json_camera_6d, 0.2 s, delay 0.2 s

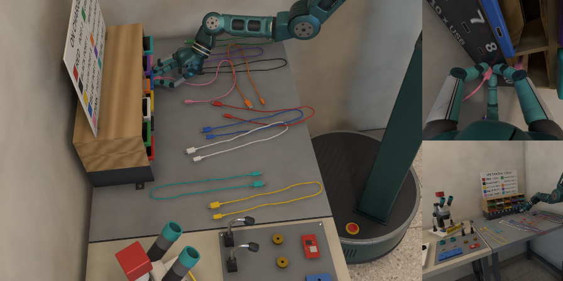R -170 -204 1464, -87 33 36, -30 -94 13, 11, tips 0 -18 154, 8 5 154, -12 7 153. Base. Camera 1058, -6 -62 -78
{"arm": {"position": [-0.170, -0.204, 1.464], "rotation": [-0.383, 0.001, -0.924, -0.302, -0.945, 0.125], "gripper": 0.011, "thumb": [0.000, -0.018, 0.154], "index": [0.008, 0.005, 0.154], "middle": [-0.012, 0.007, 0.153]}, "base": [0.000, 0.000, 0.000]}

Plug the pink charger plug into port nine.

{"arm": {"position": [-0.173, -0.204, 1.464], "rotation": [-0.382, 0.000, -0.924, -0.303, -0.945, 0.125], "gripper": 0.000, "thumb": [0.000, -0.010, 0.148], "index": [0.006, 0.004, 0.150], "middle": [-0.004, 0.003, 0.150]}, "base": [0.000, 0.000, 0.000]}
